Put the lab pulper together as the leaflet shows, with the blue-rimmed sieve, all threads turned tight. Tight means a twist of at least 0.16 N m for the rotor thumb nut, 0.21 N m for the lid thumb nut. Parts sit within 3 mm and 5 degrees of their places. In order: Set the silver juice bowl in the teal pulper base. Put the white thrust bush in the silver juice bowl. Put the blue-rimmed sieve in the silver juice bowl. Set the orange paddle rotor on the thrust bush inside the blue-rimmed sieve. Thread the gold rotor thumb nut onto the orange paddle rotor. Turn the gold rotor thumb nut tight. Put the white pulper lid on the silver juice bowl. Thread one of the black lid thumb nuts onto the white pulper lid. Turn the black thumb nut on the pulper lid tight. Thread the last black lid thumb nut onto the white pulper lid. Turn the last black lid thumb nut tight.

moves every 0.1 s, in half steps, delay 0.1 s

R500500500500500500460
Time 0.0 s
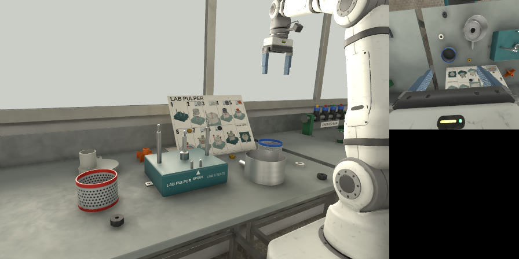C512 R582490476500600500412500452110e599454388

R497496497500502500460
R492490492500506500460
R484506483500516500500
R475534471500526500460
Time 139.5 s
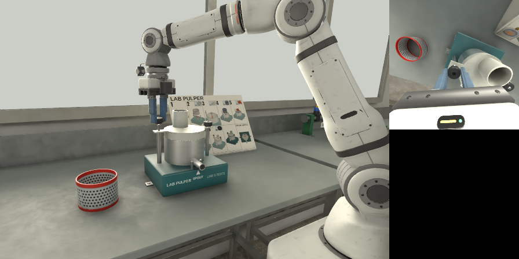C512 R475529420500600500558500581030e560463385

R500512500
hold
hold
hold
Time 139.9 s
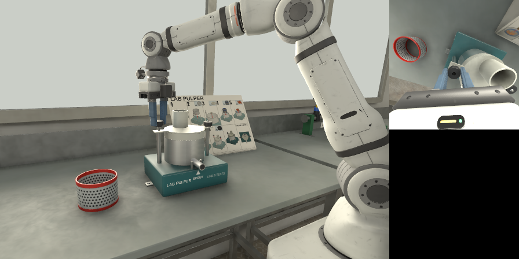C512 R475532420500600500558500581030e560463385

R500506500
R500514500
R502514499
R502510499500508500500
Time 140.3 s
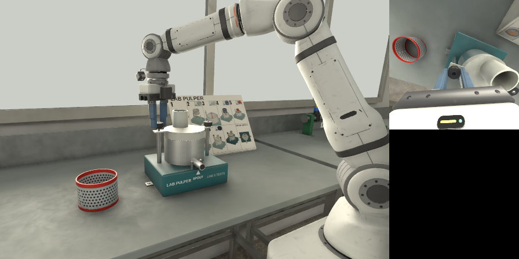C512 R475534420500600500558500581030e560463385

R500504500500546500500
R500502500500588500500
R500502500500608500500
R500502500500612500500
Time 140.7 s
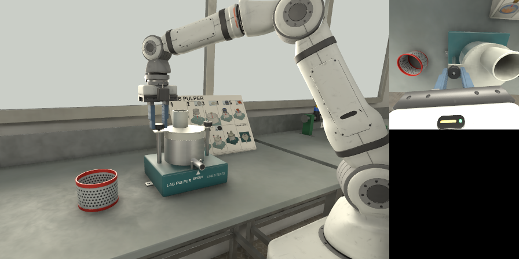C512 R475534420500600500587500549030e560463385

R500502500500612500500
R500502500500610500500
R500502500500610500500
R497502499500612500500
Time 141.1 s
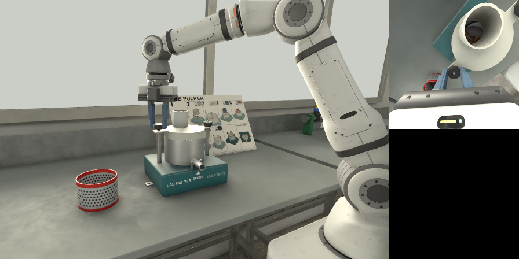C512 R475534420500600500595500468030e560463385

R498502501500612500500
R498502501500610500500
R498502501500610500500
R498502501500612500500
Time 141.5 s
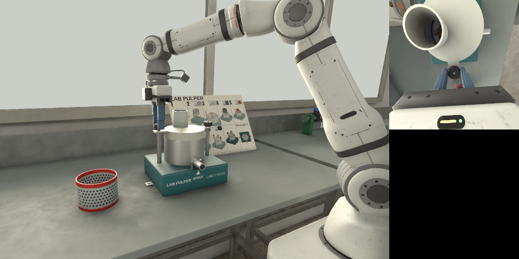C512 R475534420500600500540500408030e560463385

R498502501500612500500
R498502501500610500500
R498502501500610500500
R498502501500612500500
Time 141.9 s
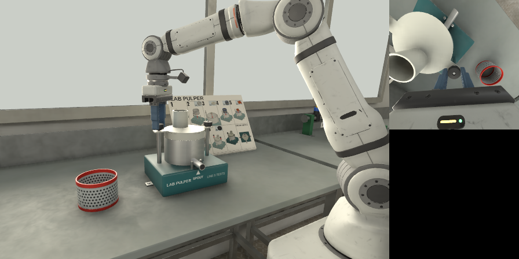C512 R475534420500600500459500409030e560463385

R498502501500612500500
R498502501500610500500
R498502501500610500500
R498502501500612500500
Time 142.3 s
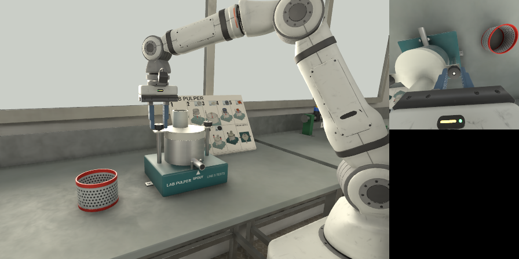C512 R475534420499600500405499469030e560463385

R498502501500612500500
R498502501500610500500
R500502500500610500500
R500502500500612500500
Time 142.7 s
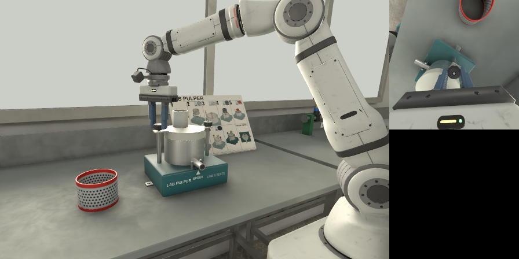C512 R475534420499600500413499549030e560463385

R500502500500612500500
R500502500500610500500
R500502500500610500500
R500502500500604500500
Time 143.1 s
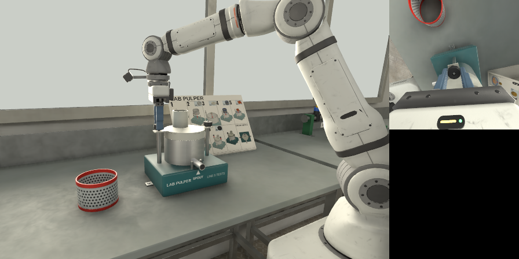C512 R475534420499600500478500598030e560463385

R500502500500566500500
hold
hold
hold
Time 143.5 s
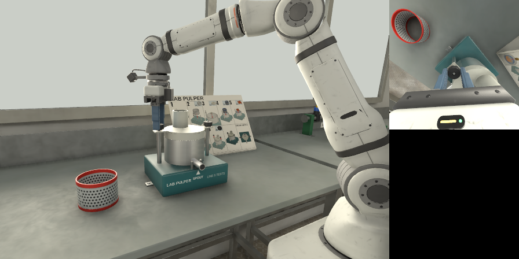C512 R475534420499600500518500598030e560463385

R500502500498500501510
R500502500498500501509
hold
hold
R500500500500474500500
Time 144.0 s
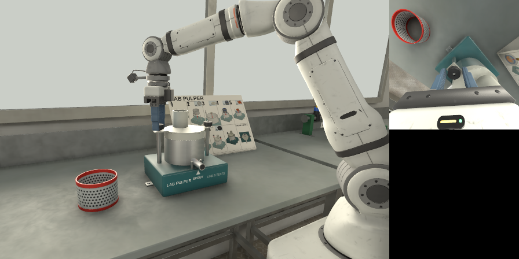C512 R475535420499600500518500598039e560463385

R500500500500432500500
R500500500500402500500
R500498500500392500500
R500498500500390500500
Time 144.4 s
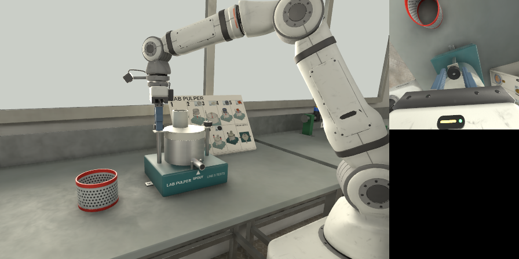C512 R475535420499600500465500594039e560463385

R500500500500390500500
R500500500500390500500
R500500500500390500500
R499500498500390500500
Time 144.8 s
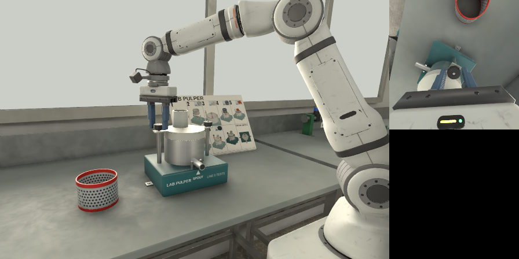C512 R475535420500600500407500537039e560463385

R500500500500390500500
R500500500501390502500
R500498500501390502500
R502498499500390500500
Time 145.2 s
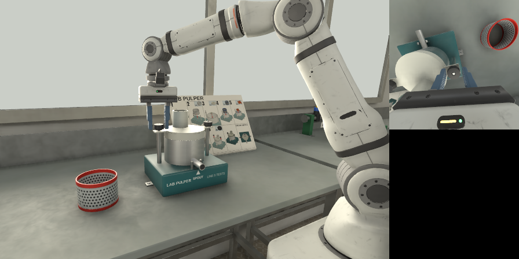C512 R475535420499600500410499457039e560463385

R500500500500390500500
R500500500500392500500
R500498500502392499500
R500498500502390499500
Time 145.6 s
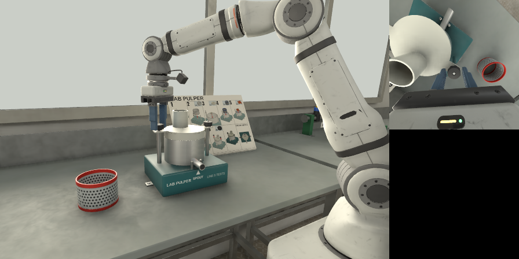C512 R475535420499600500470499405039e560463385

R500500500500390500500
R500500500500390500500
R502500499500390500500
R502500499500390500500
